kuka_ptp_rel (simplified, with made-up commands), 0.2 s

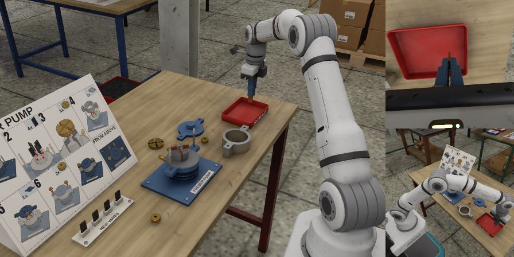R joints 53 42 72 0 66 -45, 453 -515 79, 0 0 -100, -14 -99 0, 3. Torso joints 414. Camera 113 694 725, 36 -76 -55, -90 -44 0

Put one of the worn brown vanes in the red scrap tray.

PTP_REL {A1 -0.18, A2 0.61, A3 2.01, A4 0.01, A5 -2.63, A6 0.17}
GRIP(0.1)
